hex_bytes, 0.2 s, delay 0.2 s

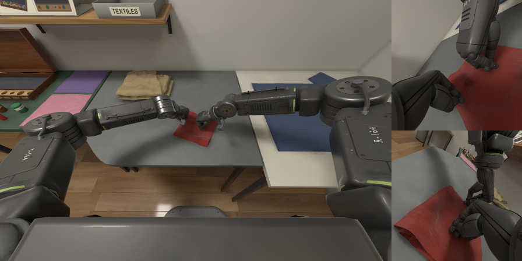R 32 516 378, 0 100 0, -94 0 35, 0, tips 11 51 98, 18 36 103, 4 33 103, -11 38 102, -23 40 92. L -57 512 420, -1 100 0, -51 0 -86, 0, tips 10 -40 101, 17 -31 101, 2 -42 107, -11 -39 102, -23 -40 92. Base. Head 0 54. Camera 527, 0 81 58, 100 0 0

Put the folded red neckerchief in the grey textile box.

8687D98007FD7F88EFFFF8008008008008008008008008008008008008008008008307FB80C81780B90BFFF800800800800800800800800800800800800800800800800800800800800
